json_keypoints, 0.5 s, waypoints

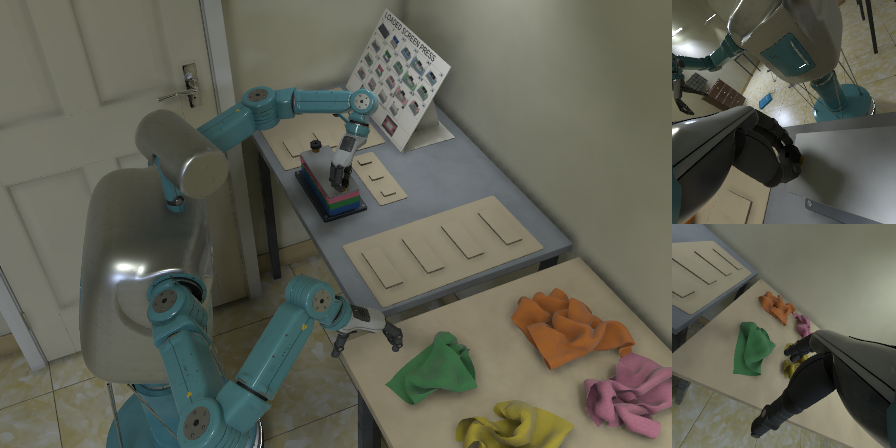R 474 -370 194, 0 0 -100, 100 0 0, 96, tips 15 -12 123, 21 106 124, 4 106 125. L 557 246 110, 0 -1 -100, 62 79 0, 26, tips 15 -27 124, 24 -68 125, 6 -67 125. Base. Camera 273 -1202 1318, 13 72 -68, 98 -20 -2
{"right": {"points": [474.0, -370.1, 314.1, 416.0, -370.2, 194.1, 532.0, -370.1, 194.1], "thumb": [15.0, -12.0, 123.1], "index": [21.2, 105.6, 124.3], "middle": [4.0, 106.3, 125.3]}, "left": {"points": [556.6, 246.9, 230.5, 570.7, 264.1, 110.4, 542.5, 228.1, 110.6], "thumb": [15.0, -27.0, 123.8], "index": [23.7, -68.0, 124.7], "middle": [5.9, -67.4, 124.7]}, "base": [0.0, 0.0, 0.000]}

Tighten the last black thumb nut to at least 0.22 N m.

{"right": {"points": [474.0, -370.3, 314.0, 416.0, -370.4, 194.0, 532.0, -370.3, 194.0]}, "left": {"points": [556.4, 245.6, 230.6, 566.8, 269.9, 110.6, 545.9, 221.7, 110.6], "thumb": [15.2, -23.2, 124.0], "index": [23.7, -72.0, 124.8], "middle": [5.9, -71.4, 124.9]}, "base": [0.0, 0.1, 0.000]}
